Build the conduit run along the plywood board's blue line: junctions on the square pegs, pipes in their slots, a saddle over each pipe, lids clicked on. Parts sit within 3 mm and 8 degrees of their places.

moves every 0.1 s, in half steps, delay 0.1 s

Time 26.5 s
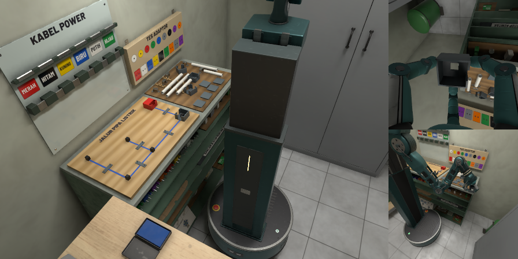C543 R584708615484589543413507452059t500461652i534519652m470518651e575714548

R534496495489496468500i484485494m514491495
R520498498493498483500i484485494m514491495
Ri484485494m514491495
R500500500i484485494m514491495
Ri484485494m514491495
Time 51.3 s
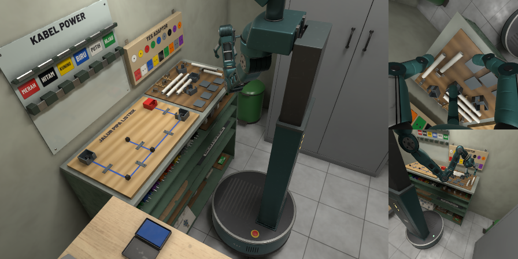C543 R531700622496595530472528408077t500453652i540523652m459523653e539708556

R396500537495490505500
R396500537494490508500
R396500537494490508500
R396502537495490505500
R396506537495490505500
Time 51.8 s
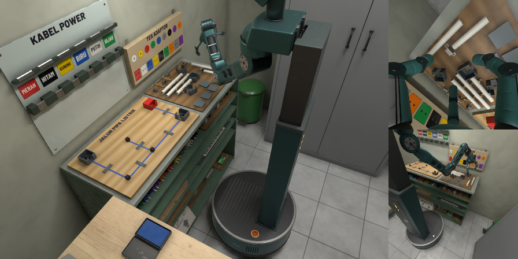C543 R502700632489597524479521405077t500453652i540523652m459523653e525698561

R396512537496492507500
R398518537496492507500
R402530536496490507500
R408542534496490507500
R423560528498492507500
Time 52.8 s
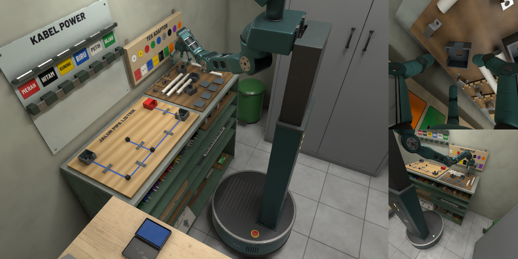C543 R464721645479597514489512401077t500453652i540523652m459523653e510680566

hold
hold
R502516501
R502532501
R502544499
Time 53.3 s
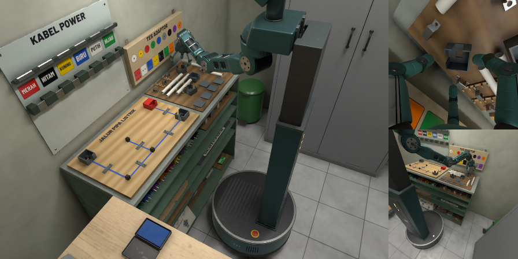C543 R464723645479597515489513401077t500453652i540523652m459523653e510681565

R500548500
R500544500
R500532500
R499516498
hold
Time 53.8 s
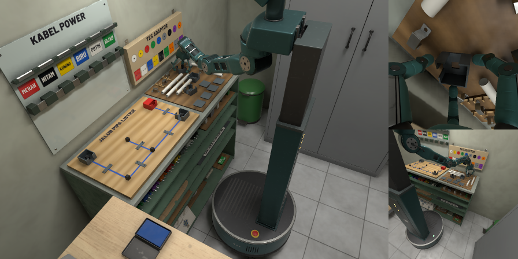C543 R464733645479597515489513401077t500453652i540523652m459523653e511683565

hold
R500500500
hold
Rt500502501i498499501m503499500
Rt500508501i493496501m507496500
Rt500512500i490494500m510494499
Rt500504499i495497499m506497499
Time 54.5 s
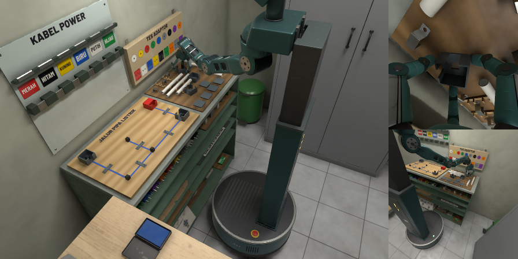C543 R464734645479597515489513401067t500458653i537521653m464521653e511683564

Rt500508498i488493497m511494497
Rt500514495i480489493m516491494
Rt500516496i479488493m517490494
Rt500515496m515491495
hold
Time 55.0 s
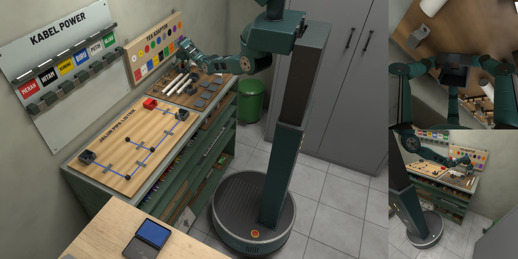C543 R464734645479597515489513401059t500461652i535520652m470517651e511683564

Ri480488493
Ri480488493
R500496500
R499480498
R497460490
R492444463502498499500
R485440431500496500500i481487493m513493496
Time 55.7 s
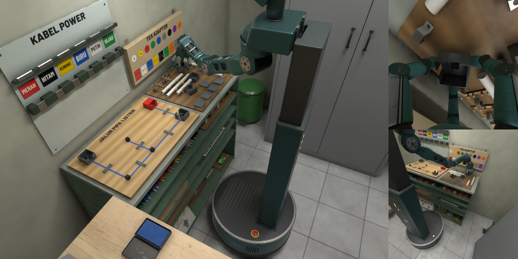C543 R464728644479597515489513401059t500461652i535520652m470517651e511684564

R477450403500494500500i481487493m513493496
R472466383499492498500i481487493m513493496
R470480371499490496500i481487493m513493496
R470488369497488497500i481486493m513493496
R470494371497488497500i481486493m513493496
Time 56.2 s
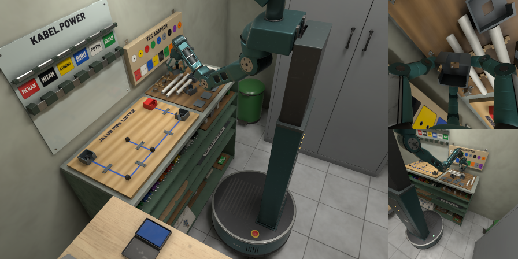C543 R458718615479597515496514401059t500461652i535520652m470517651e508697550

R470498371497486497500i481486493m513493496
R470502369497486497500i481486493m513493496
R468502370498488499500i481486493m513493496
R468502370498488499500i481486493m513493496
R468502370498486499500i481486493m513494496
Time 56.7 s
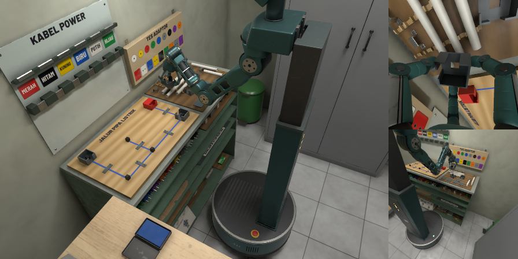C543 R450717581479597511507513401059t500461652i535520652m470517651e505707533

R470500369497486497500i482485493m513494496
R470500371497488497500i482485493m513494496
R470502371498488499500i482485493m513494496
R470502371498488499500i482485493m513494496
R470500371498486499500i482485493m513494496
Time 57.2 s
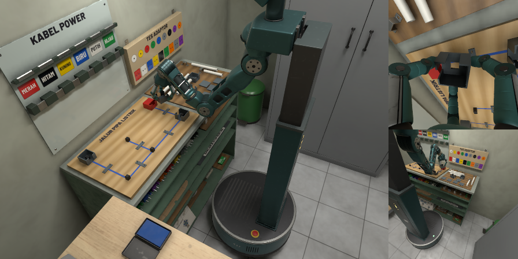C543 R442718546480598508519512403059t500461652i535520652m470517651e502711516

R469500374499486498500i482485492m513494496
R469500374499488498500i482485492m513494496
R470500371498488499500i482485493m513494497
R470500371498488499500i482484493m512494497
R471500373498488501500i482484493m513494496
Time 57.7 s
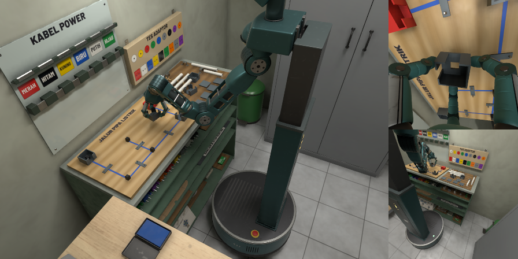C543 R434718512480598505531511405059t500461652i534520652m470517651e499709498

R471502373498488501500i482484493m513494496
R470502371498486499500i482484493m512494496
R470500371498486499500i482484493m512494496
R471500373498488501500i482484493m512494496
R471500373498488501500i482484493m512495497
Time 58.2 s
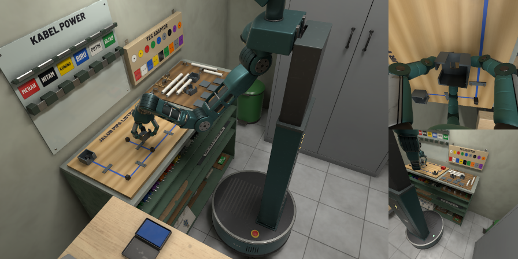C543 R426718478481598502541510409059t500461652i534520652m470517651e495703481

R470500371498488501500i482484493m512495497
R470500371498488501500i482484493m512495497
R471504375498490501500i482483492m512495496
R472512383i481483492m512495496
R476520399498496501500i481483493m512495497
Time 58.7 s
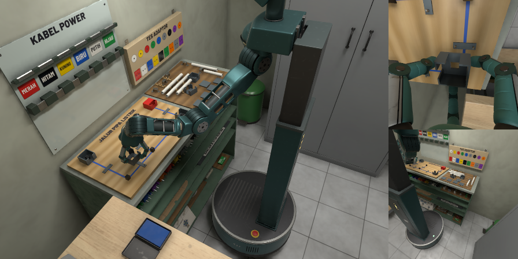C543 R419719443481598499550509414059t500461652i534520652m470517651e491689464

R482528428t501515496i482483493m511495497
R489532460t501515496i482483493m511495497
R494522485t501515496i482483493m511495497
Rt501515496i482483493m511495497
Rt501515496i482483493m511495497
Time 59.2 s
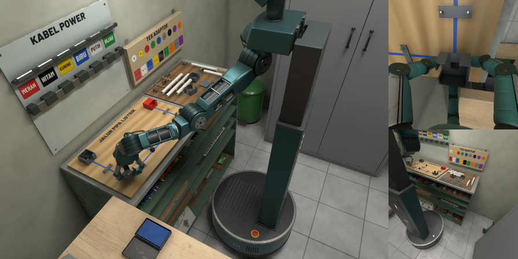C543 R416726430481598499551509414059t500461652i534520652m470517652e489675454

Rt501515496i482483493m511495497
Rt501515496i482483493m511495497
R496500501497502503500t501515496i482483493m511495497
R495502504495504504500t501515496i482483493m511496497
R495506504497502503500t501515496i482483493m511496497
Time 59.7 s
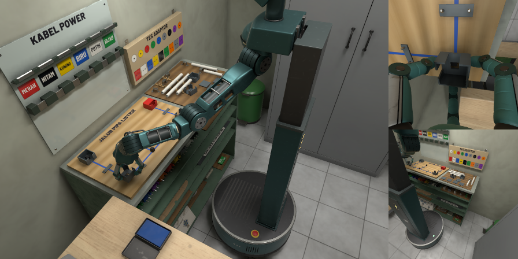C543 R415726430480598497550508414059t500461652i534520652m470517652e489676455

R499506502t501515496i482483493m511496497
R500508500t501515496i482483493m510496497
R500510500t501515496i482482493m510496497
R500510500t501515496i482482493m510496497
R500512500t501515496i482482493m510496497
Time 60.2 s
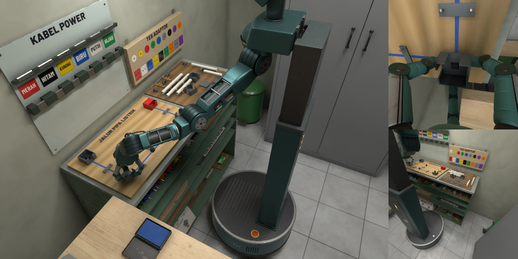C543 R415728430479598496550508414059t500461652i534520652m470517652e489677455

R500512500i482482492m510496497
R500510500i482482492m510496497
R500510500i482482492m510496497
R500512500i483482492m510496497
Ri483482492m510496497
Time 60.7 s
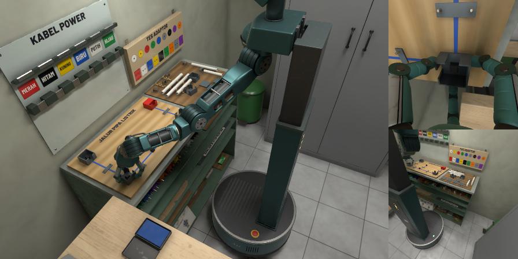C543 R415731430479598496550508414059t500461652i534520652m470517652e489677455

R500502500t501515496i483482493m510496498
Rt501515496i483482493m510497498
Ri484482493m510497497
Rt501515496i483482493m510497497
Rt500508498i491491497m505498499
Rt500499500i499500500m500500501
Ri501500500m499500500
Rt500499500i501501500m499501500
Rt500499500i501501500m498501500
Rt500498500i502501500m497501500
Rt500493500i506503500m492505500
hold
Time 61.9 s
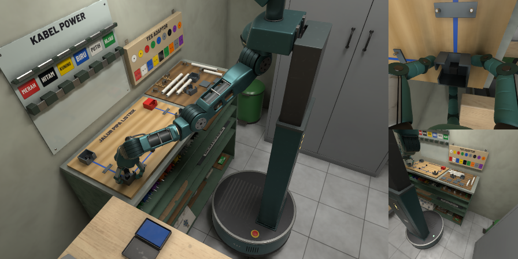C543 R415732430479598496550508414065t500458652i537521652m467519652e489677455

Rt500496500i503502500m494503500
hold
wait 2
R500496500
R500488500e500488500
R500474500e500472500
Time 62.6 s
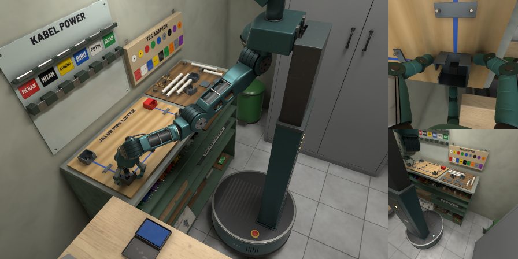C543 R415731430479598496550508414078t500453652i541524652m460523652e489677455

R500462500e500460500
R502454501e500458500
R502444501e500454500
R500446500e500452500
R500452500e499452498
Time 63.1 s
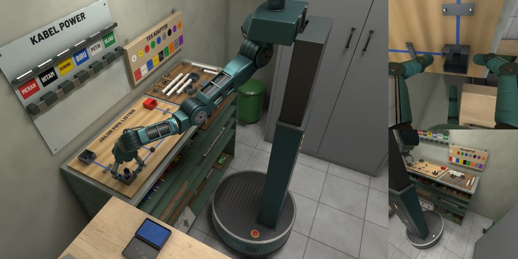C543 R415721430479598497550508414078t500453652i541524652m460523652e489668455

R500454500e500454500
R500454500e500454500
R500452500e500454500
R500456500e500454500
R501456502e500454500
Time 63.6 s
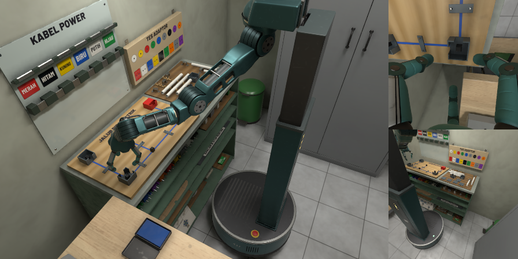C543 R415708430479598496550508414078t500453652i541524652m460523652e489655455

R501454502e500454500
R500454500e500454500
R500456500e500454500
R500462500e500454500
R500472500e500458500
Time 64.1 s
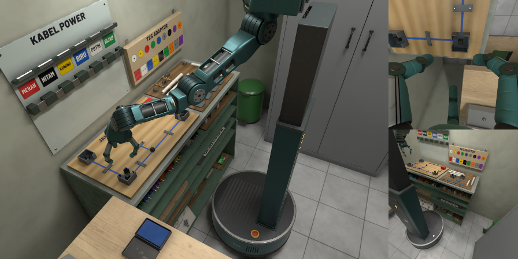C543 R415696430479598496550508414078t500453652i541524652m460523652e489643455

R500484500
hold
hold
hold
hold
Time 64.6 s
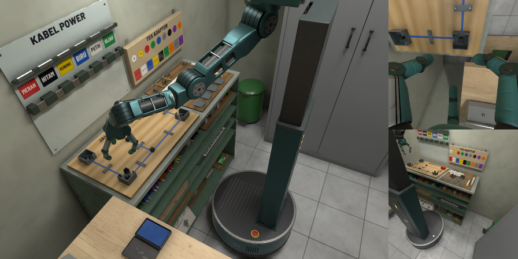C543 R415692430479598496550508414078t500453652i541524652m460523652e489638455

R505484511496508501500t500502500i498499500m502499500
R509472526489520505500t500506499i492495499m508495499
R517476545480534510500t500502500i497499500m503498500
R523486560468546513500t500499501i501500501m498501501
R524498572459552518500
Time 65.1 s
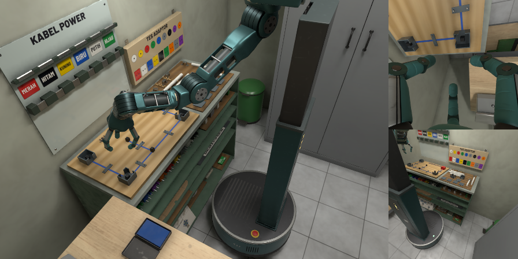C543 R417688436473596490533500406069t500456652i537521652m464521652e491646460

R521506577453556524500m497502500
R518510580452558528500
R517508583452558530500
R520506588454558529500
R524504593454558527500
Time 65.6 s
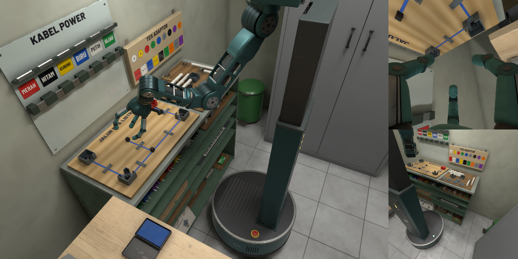C543 R421689457441577474488460409075t500454653i539523653m460523652e503669478

R527502598453560526500
R531502604455562523500
R533500605455564519500
R536498606457566516500
R538498608458568514500
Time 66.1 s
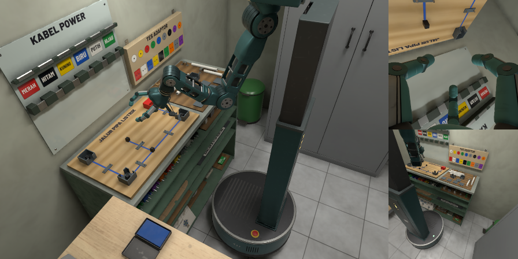C543 R429688484416553488459423451075t500454653i539523653m460523652e521682493

R539500610458568514500
R540500607458568514500
R540500607460570511500
R542500607460570511500
R544502604461570511500
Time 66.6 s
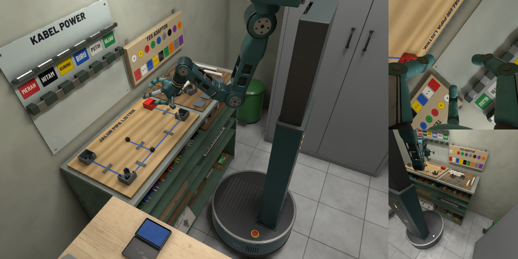C543 R439688514414545525457411513075t500454653i539523653m460523652e533687501

R545506602461570509500
R544508600461570509500
R546510597461570509500
R545510595461570509500
R546512591460570507500
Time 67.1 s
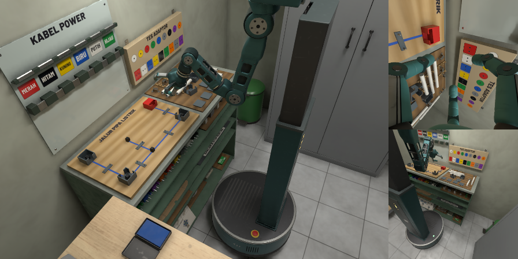C543 R451690539434552554485421559075t500454653i539523653m460523652e536687506

R547516589460570505500
R546520585460570505500
R545520581460568505500
R546522576457568504500
R546524574455568504500
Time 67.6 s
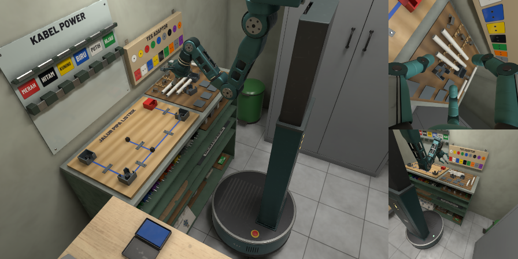C543 R465696565473575561540451578075t500454653i539523653m460523652e532685514

R544528569453566503500
R541532563453564503500
R535538559451562503500
R531544552450560506500
R523552544452556507500
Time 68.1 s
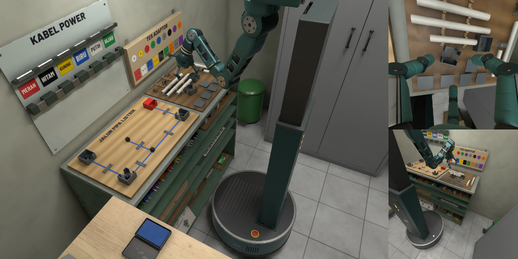C543 R477705582499596529582484555075t500454653i539523653m460523652e528681529

R514560536458548505500
R508558523470534504500
R503548510482518503500
R500528500
R500508500501502502500
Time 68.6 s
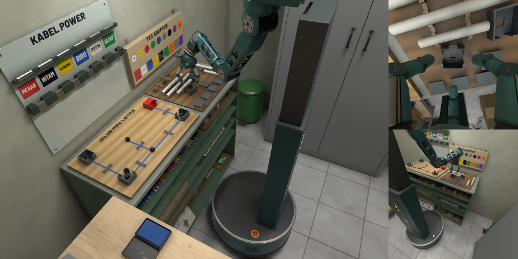C543 R479719587501600499596500528075t500454653i539523653m460523652e530677538

hold
R502500499500500500500
hold
R500502500
R498514501
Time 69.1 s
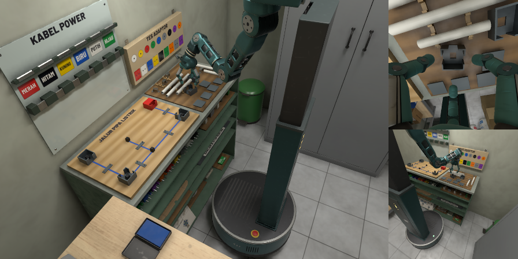C543 R480720587500600500596500527075t500454653i539523653m460523652e530678538

R500528500
R500542500
R500550500
R500544500
R500532500
